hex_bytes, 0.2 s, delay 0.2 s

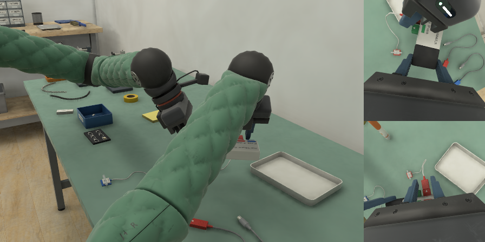R 141 356 742, 4 86 50, 100 0 -6, 32. L 39 364 692, 50 87 -4, -8 0 -100, 57. Camera 500, 0 40 92, 100 0 0

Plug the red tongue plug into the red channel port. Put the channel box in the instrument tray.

7058266607E57D2812B648067FF8078058077F4910
